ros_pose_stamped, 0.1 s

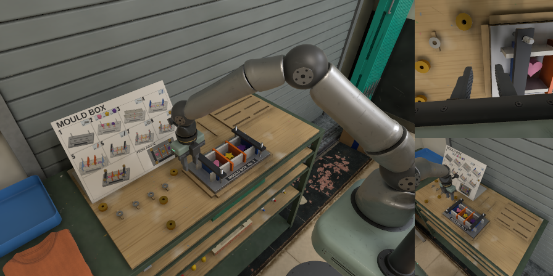R 557 307 101, 0 -6 -100, 4 -100 6, 34. Camera -15 710 807, 59 -49 -64, -65 -76 0
pose: {position: {x: 0.5565, y: 0.3066, z: 0.1012}, orientation: {x: 0.999, y: 0.022, z: -0.001, w: 0.028}}
gripper: {position: 0.0344}

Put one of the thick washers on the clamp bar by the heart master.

pose: {position: {x: 0.5749, y: 0.3573, z: 0.0792}, orientation: {x: 0.999, y: 0.035, z: 0.002, w: 0.012}}
